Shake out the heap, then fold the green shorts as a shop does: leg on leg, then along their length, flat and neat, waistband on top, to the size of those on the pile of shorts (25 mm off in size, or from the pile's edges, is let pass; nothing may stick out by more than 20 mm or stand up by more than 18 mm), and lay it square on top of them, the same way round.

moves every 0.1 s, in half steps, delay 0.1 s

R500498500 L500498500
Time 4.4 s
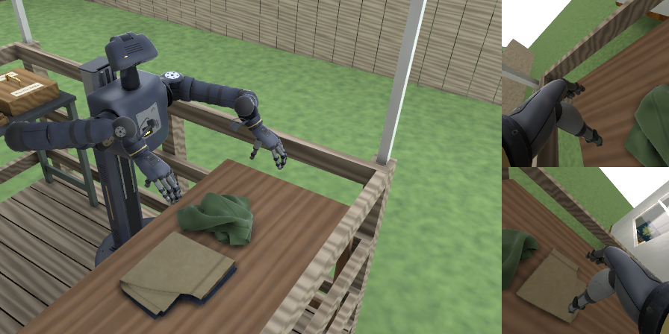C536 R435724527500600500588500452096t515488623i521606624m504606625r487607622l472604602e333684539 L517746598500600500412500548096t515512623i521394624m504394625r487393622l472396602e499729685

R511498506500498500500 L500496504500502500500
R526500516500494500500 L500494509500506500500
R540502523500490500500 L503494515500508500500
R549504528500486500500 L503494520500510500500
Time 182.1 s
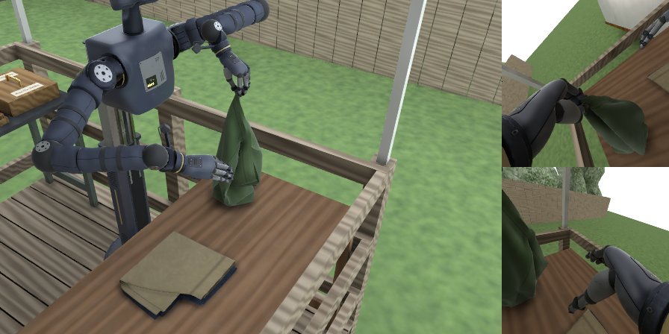C536 R472717539522585547597476497096t515488623i521605624m503606625r488607622l472603603e360689520 L490685610502600499419502559000t515444618i522439627m503442626r487449621l472447610e509639696

R505510498490500502500 L510532494502498501500
R504512500490500502500 L513532493
R504512500492498503500 L513532493499498502500
R505512498493498501500 L513530493
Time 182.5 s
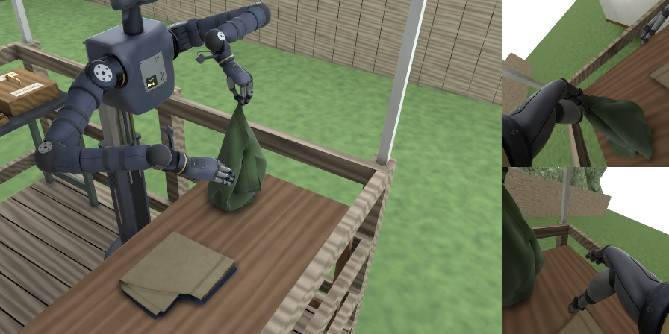C536 R474720538521589541597477499096t515488623i521605624m503606625r488607622l472603603e362690520 L492693608502600500418501558000t515444618i522439627m503442626r487449621l472447610e510644694

R505512498493500501500 L513530493500498500500e502512492
R503512499492500503500 L513530493502498501500
R503512499492500503500 L513528493
R503512499493498501500 L510526494500498500500
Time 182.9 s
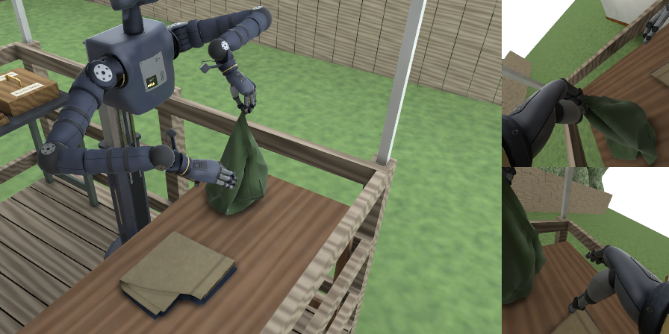C536 R475723537519591536598479501096t515488623i521605624m503606625r488607622l472603603e363691520 L495700607500600500418500557000t515443618i522439627m503442626r487449621l472447610e511647693

R504510500495498502500 L512524495
R504512500495498502500 L513524493
R504512502496498500500 L514524494
R502512501496498500500 L513524493
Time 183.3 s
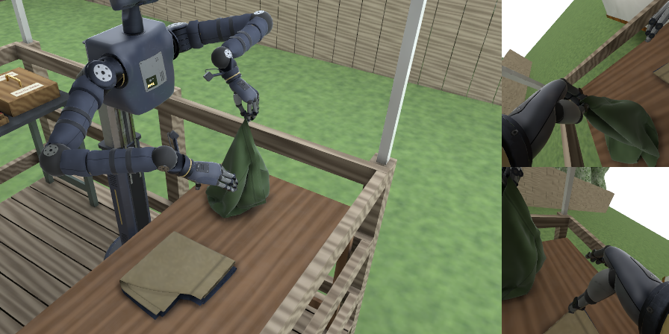C536 R476726537518593533598480504096t515488623i521605624m503606625r488607622l472603603e364692521 L498706605501600500417500556000t515443618i522439627m503442626r487449621l472447610e512651692

R502510501496498500500 L513524493
R504510502496498500500 L514522491
R505512503495498502500 L515522492
R505512503 L515522492
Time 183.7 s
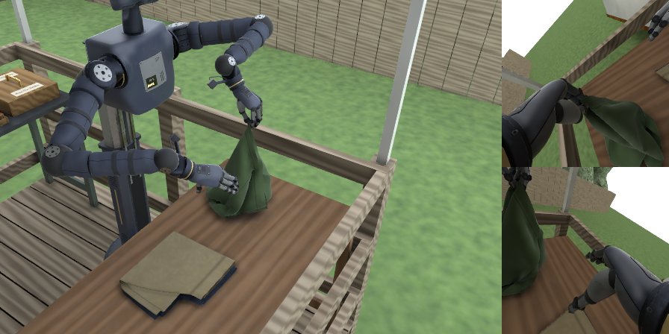C536 R476729537517594530598480506096t515488623i521605624m503606625r488607622l472603603e366693521 L501712603500600500417500556000t515443618i522439627m503442626r487449621l472447610e512655691

R503510504497498501500 L513522493
L506512497
R499500502498500499500 Le500496500
hold
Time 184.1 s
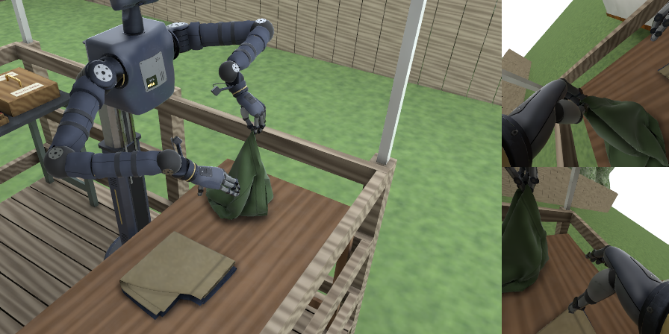C536 R477732538516595528598481507096t515488623i521605624m503606625r488607622l472603603e366694521 L503716602501600500417500556000t515443618i522439627m503442626r487449621l472447610e513656691

hold
hold
hold
L503500499
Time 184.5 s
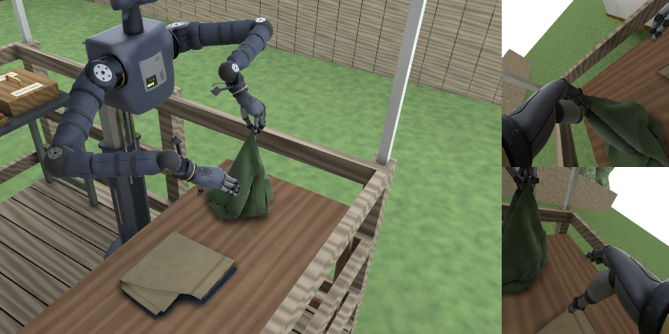C536 R477732538517595528598481507096t515488623i521605624m503606625r488607622l472603603e366694521 L503716602501600500417500556000t515443618i522439627m503442626r487449621l472447610e513656691

R502502501499500502500 L506508497
R504508502497498501500 L510518494
R504510502496498500500 L513522493
R504510502496498500500 L514522494
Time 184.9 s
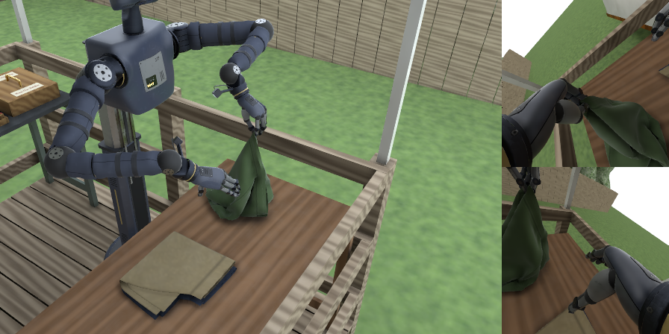C536 R477733538516595527598481508096t515488623i521605624m503606625r488607622l472603603e367694521 L505719601501600500417500556000t515443618i522439627m503442626r487449621l472447610e513658690

R503508504496498500500 L514522494
R503508504495498502500 L512522495
R504508502 L512522495
R504508502497500501500 L510522494
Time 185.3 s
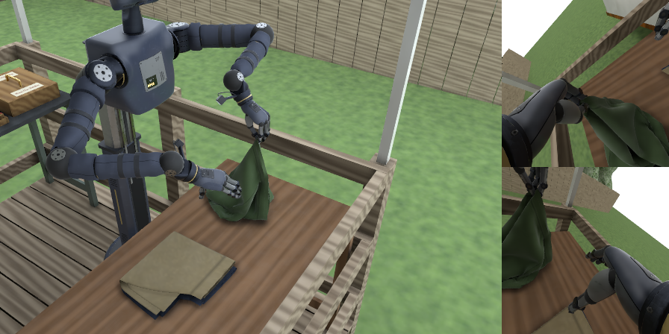C536 R478736538515596523598482510096t515488623i521605624m503606625r488607622l472603603e368695521 L508724600501600500417500556000t515443618i522439627m503442626r487449621l472447610e513662689

R504508502497498501500 L510522494
R502506501 L510522494
R502506501 L509522496e499508493
R502506501498498499500 L509522496
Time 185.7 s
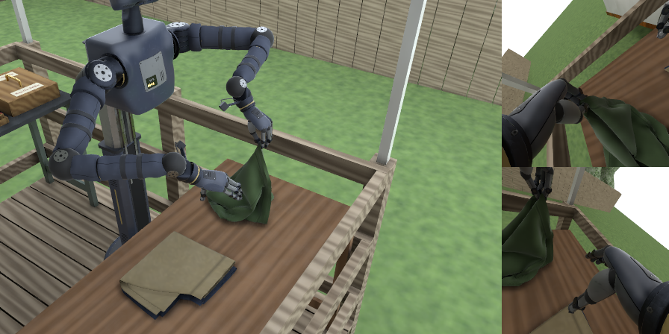C536 R479738539514596522598483511096t515488623i521605624m503606625r488607622l472603603e369696522 L510730598500600500417500556000t515443618i522439627m503442626r487449621l472447610e513664688

R502506501 L510520494
R502506501 L509520496
R504506502498498499500 L509520496
R504506502 L509520496t504483489i498524490m502512494
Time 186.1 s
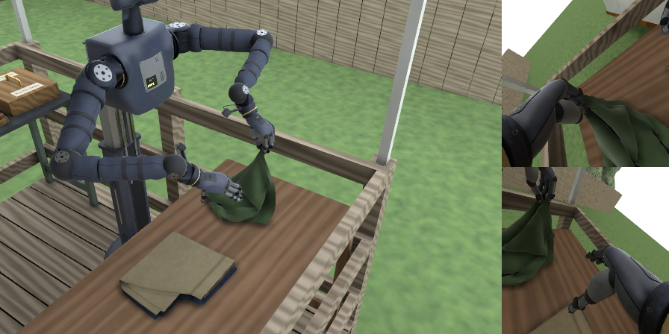C536 R479739539515597522598482512096t515488623i521605624m503606625r488607622l472603603e370697522 L512735597501600500417500556000t515443618i522439627m503442626r487449621l472447610e513667687

R502504501 L509522496t503489494i498520492m502509495
R502504501498500499500 L508520497t502497498i499516494m502507496
R502504501497498501500 L508518497t503497499
R501504503 L507518495
